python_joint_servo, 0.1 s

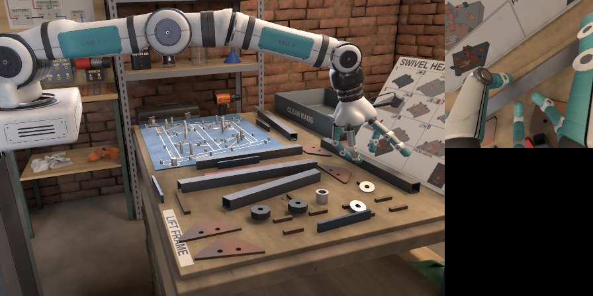R joints 16 76 30 1 59 162, 849 -224 51, 26 -6 -96, -97 -3 -26, 44, tips 0 -30 146, 112 -37 129, 18 24 147, -18 24 147, -113 -36 129. Torso joints 694. Base. Camera 245 -982 394, 27 90 -33, 95 -30 -4
arm.servo_j([0.283, 1.327, 0.519, 0.019, 1.025, 2.830])
arm.gripper.move(0.044)
arm.move_thumb(0.000, -0.030, 0.146)
arm.move_index(0.112, -0.037, 0.129)
arm.move_middle(0.018, 0.024, 0.147)
arm.move_ring(-0.018, 0.024, 0.147)
arm.move_little(-0.113, -0.036, 0.129)
torso.move(0.694)
base.move(0.000, 0.000, 0.000)

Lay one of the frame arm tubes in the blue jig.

arm.servo_j([0.281, 1.344, 0.516, 0.019, 1.010, 2.831])
arm.gripper.move(0.045)
arm.move_thumb(0.000, -0.030, 0.147)
arm.move_index(0.113, -0.036, 0.128)
arm.move_middle(0.018, 0.025, 0.147)
arm.move_ring(-0.018, 0.025, 0.147)
arm.move_little(-0.113, -0.036, 0.128)
